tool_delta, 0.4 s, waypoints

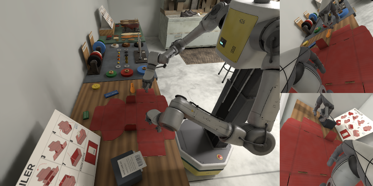R 48 625 754, -5 99 -9, -41 -11 -91, 27, tips 15 21 122, 17 81 123, 7 47 80, -11 43 72. L 63 624 453, -6 99 9, 49 11 -86, 27, tips 15 -21 122, 17 -81 124, 7 -47 80, -11 -44 71. Base. Camera 715, -2 65 76, 100 2 0

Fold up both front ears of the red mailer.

R562445518500503483501t500500500i500499500m500500500r500500500 L563554518500503516501t500500500i500500500m500500500r500500500 B500500500
